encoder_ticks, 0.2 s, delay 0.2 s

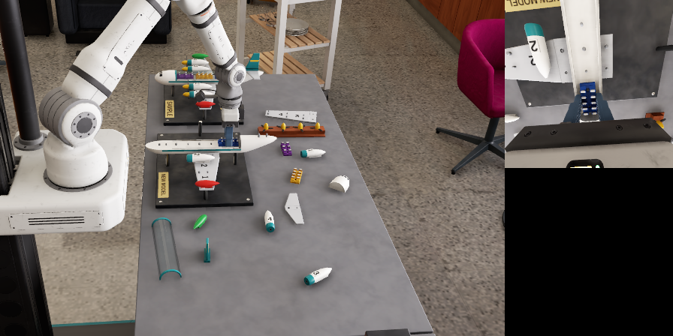R joints -37 42 110 0 28 38, 459 301 106, 0 0 -100, 1 100 0, 27. Torso joints 593. Base. Camera 288 -1293 1073, 13 82 -55, 99 -12 5
1627,2523,3301,2049,2368,2475,27,593,0,0,2048

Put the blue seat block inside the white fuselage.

1627,2527,3304,2049,2359,2475,1,592,0,0,2048
